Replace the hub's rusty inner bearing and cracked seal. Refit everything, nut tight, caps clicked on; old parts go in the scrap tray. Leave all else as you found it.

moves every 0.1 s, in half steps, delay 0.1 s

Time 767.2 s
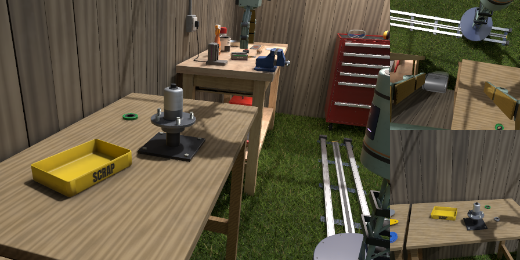C522 R557555638500600500472500404176e617380592

hold
B500505500
B500517500
B501533500
B501544499
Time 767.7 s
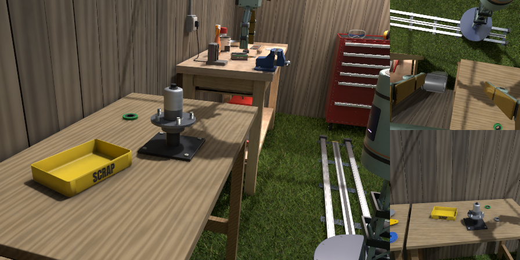C522 R556555634500600499472499404176e616380589

B500547499
B500541499
B501528500
hold
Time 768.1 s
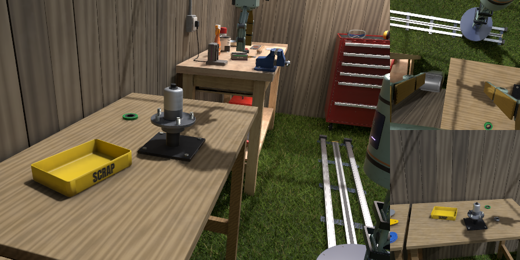C522 R550555617500600500471500404176e611380572

hold
hold
hold
hold
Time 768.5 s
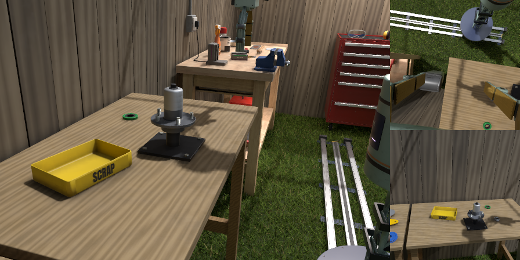C522 R550555616500600500471500404176e610380569

hold
R490500485500514500460
R479500465500530500460
R463500437500536500460
R452500416500536500500
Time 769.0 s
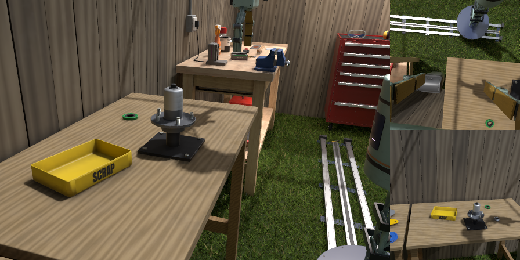C522 R548555613500600500462500408175e609380567

R445498405500534500460
R443498404499534502460
R443500404497534501460
R443500404496534502460
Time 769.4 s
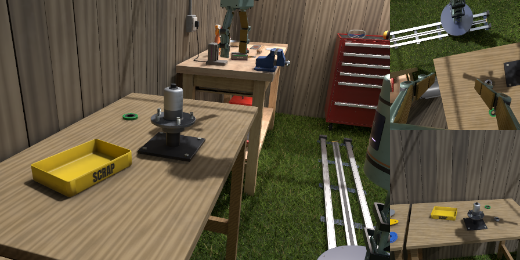C522 R537554594501600502438502421121e603379557

R443500404496534502473
R444498402496534502500
R441500403496534502500
R443500404496534502500
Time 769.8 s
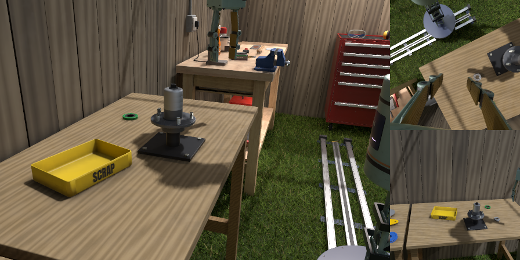C522 R525554574501600502420502440080e596380546

R443500404496534502500
R443500404496536502500
R443502404495536501500
R443500404496534502500
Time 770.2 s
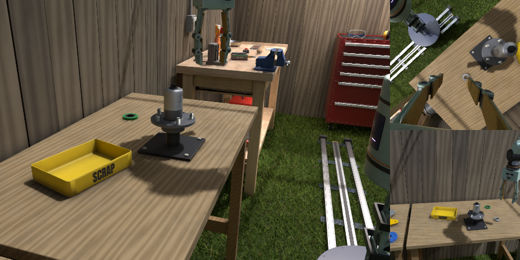C522 R512554553501600502407502463080e589382535

R441500403496534502500
R441500403496534502500
R443500404496536502500
R443500404496536502500
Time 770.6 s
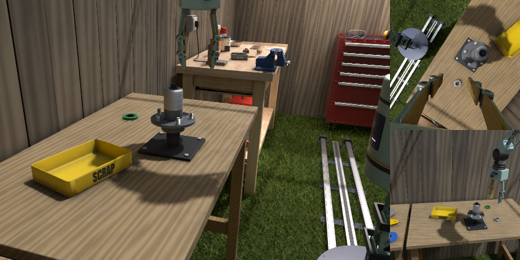C522 R502554536501600502401502485080e582386524

R443500404496534502500
R444502409496534502500
R458500429496534502500
R472500453498532503500
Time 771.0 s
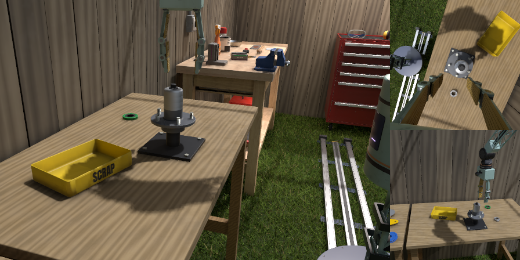C522 R488554513502600501401502515080e575391513

R484500479497520505500
hold
R499500502496500502500
hold
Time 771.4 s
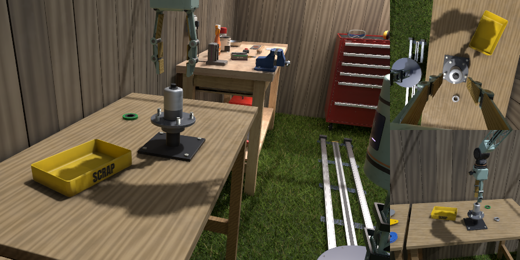C522 R484554507500600501405500530080e574393510

R500502500
R498520499
R495542497
R495564497
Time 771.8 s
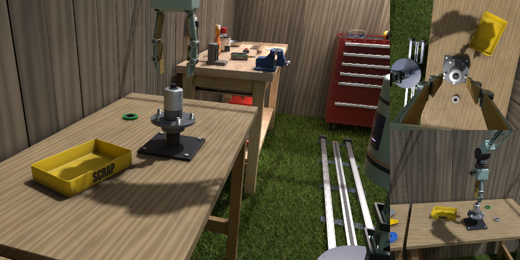C522 R484555507500600500404500530080e573393511

R498574499
R498566499
R500552500
R503528499
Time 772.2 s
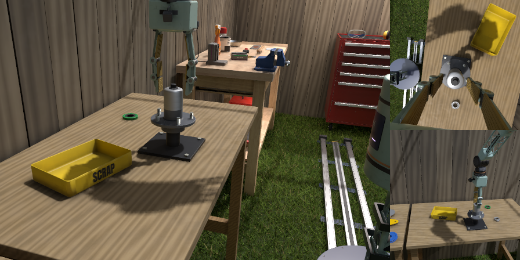C522 R483570506500600500404501530080e565400510

hold
hold
R500498500500500500460
R500500500500500500460
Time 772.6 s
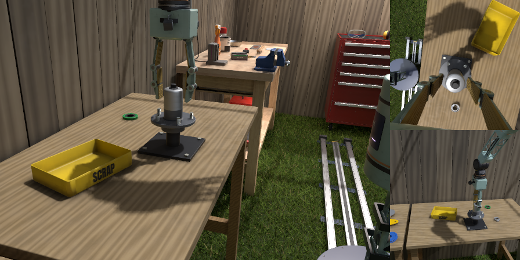C522 R484573506500600500404500530080e564402510

R500500500500500500460
R500498500500500500460
R500500500500500500460
R500500500500500500490
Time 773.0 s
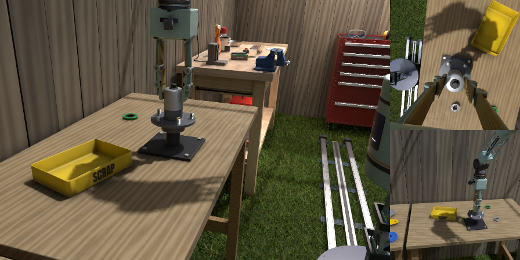C522 R484573506500600500404500530057e564402510

R500500500500500500490
R500500500500500500490
hold
hold
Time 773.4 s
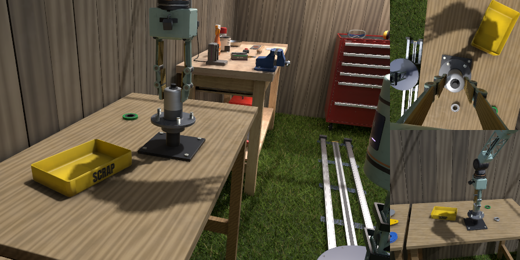C522 R483573506500600500404500530057e564402510

hold
hold
R500486500
R500466500
R500428500
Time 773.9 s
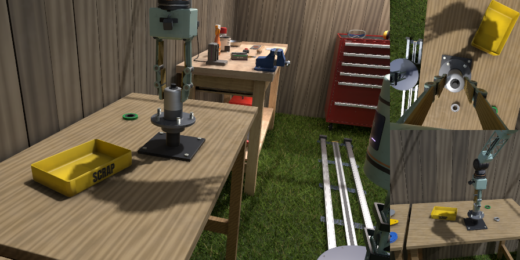C522 R483573506500600500404500530057e564402510

R499406497
R503410488
R502438473
R501484447
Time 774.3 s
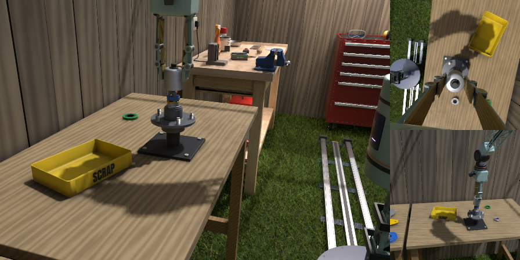C522 R484555505499600500404499530057e573393510

R501520427
R506546415
R507558414
R506564415
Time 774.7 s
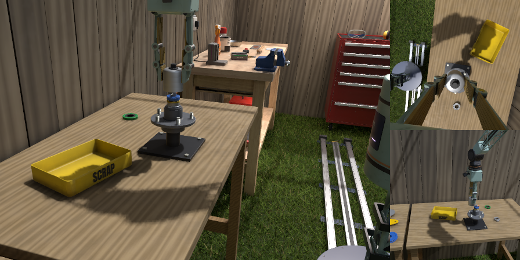C522 R484556494500600500405500530057e572395502

R505566417
R505572424
R506578431
R504588446
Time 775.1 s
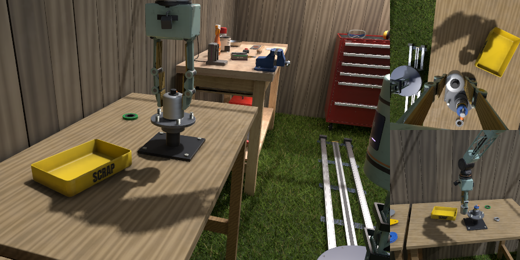C522 R485571474501600501405500530057e566403491

R503596460
R502600478
R501596491
R501580498
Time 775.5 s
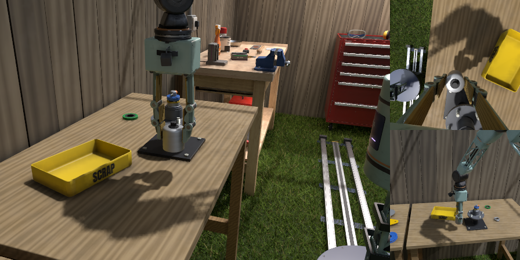C522 R486591465501600501404501530057e556415483

R500560500
R499536502
R499522502
hold
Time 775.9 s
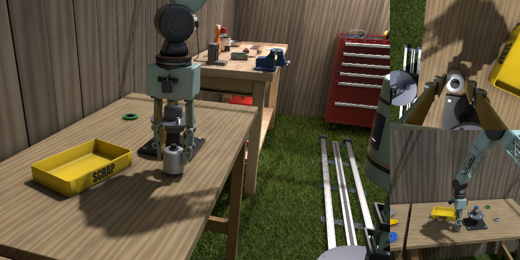C522 R486605465500600500404500530057e550423482

hold
hold
hold
R499502502500500500513
hold
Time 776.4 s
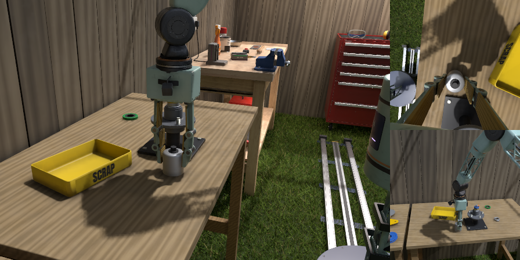C522 R486606465500600500404500530057e550424482

R500500500
hold
hold
hold
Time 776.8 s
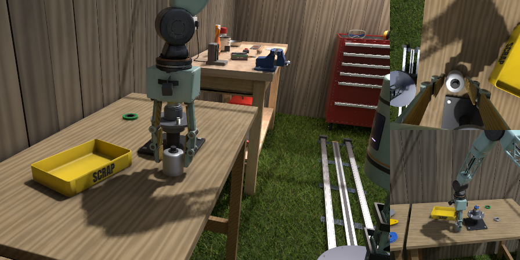C522 R486606465500600500404500530070e550424482

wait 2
R500486500
R500466500
R500436500
R499414502500500500464
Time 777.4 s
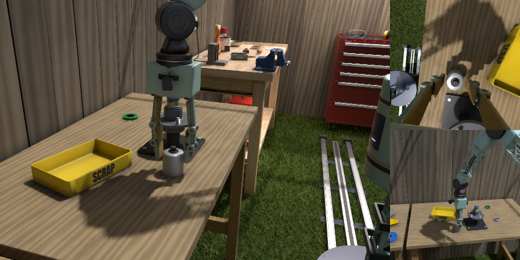C522 R486601465500600500404500530070e551421482

R501402510
R499402521
R499410541
R498418559
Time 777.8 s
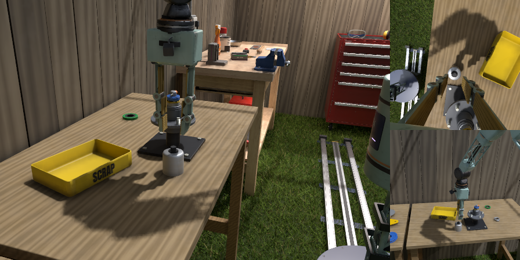C522 R486584467499600500404499530047e561409486

R499432576
R500446586
R499454592
R498456594
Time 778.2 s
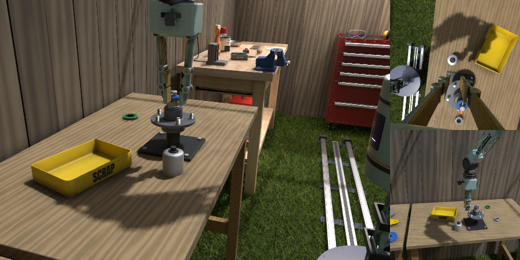C522 R486569482499600499404499529034e568399496

R497456596
R498462594
R498476587
R499494573
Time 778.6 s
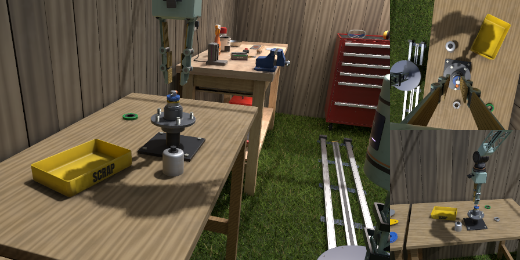C522 R486559504499600498404500529034e572394508

R498516547
R500528523
R501522505
hold
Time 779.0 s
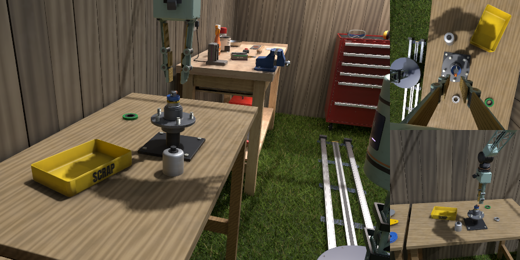C522 R486562513500600499404501530034e571395514

hold
hold
R497512501500500500492
R498522499
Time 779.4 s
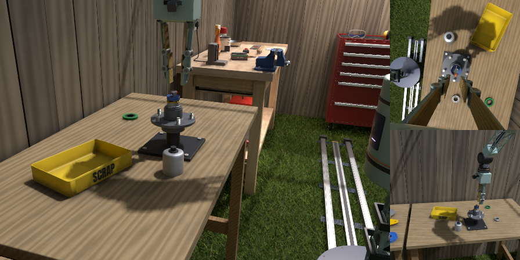C522 R486562513500600500404500529034e571395514

R498532499
R500532500
R502526501
R502516501
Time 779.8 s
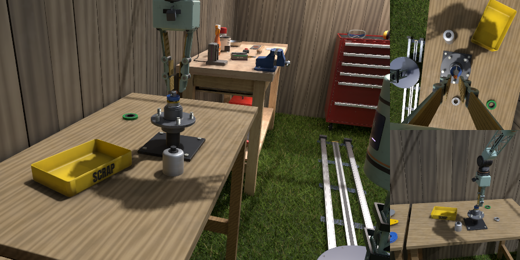C522 R485568512500600499404501529026e567398514

R500506500
hold
hold
R500498500500500500474
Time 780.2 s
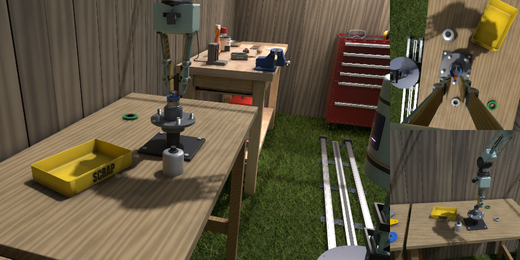C522 R485570513500600499404500530026e566399514

hold
R500500500
hold
hold
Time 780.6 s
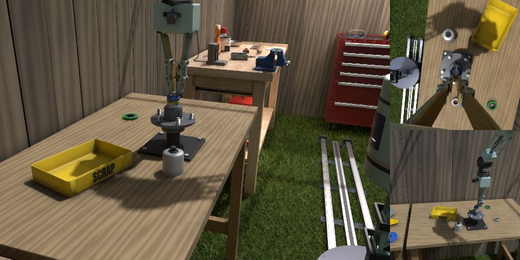C522 R485570513500600499404500529011e566399514

hold
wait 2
R504500509
R507500520
R512500539
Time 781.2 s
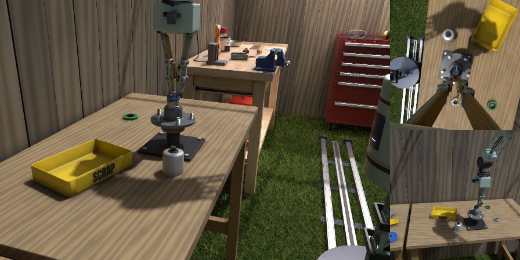C522 R486570513500600500404500529010e566399514

R517504554
R530518564
R540536566
R550562553503500499500
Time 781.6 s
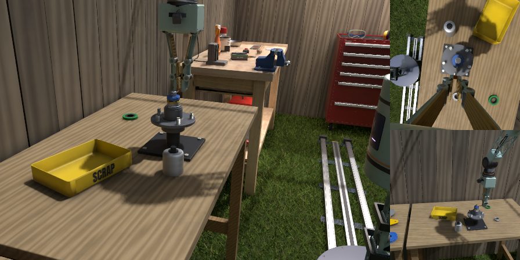C522 R489571523500600499404500529010e568398521

R556580540
R558592527
R559596523
R548598517
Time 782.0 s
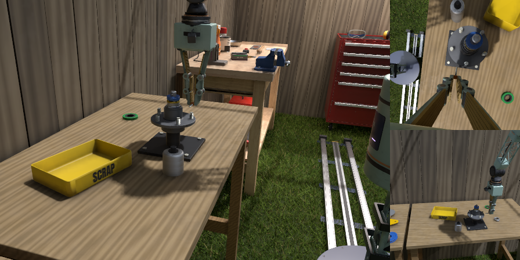C522 R501587533500600499404500529010e564403527

R535596511
R518582506
R508560502
R502538501
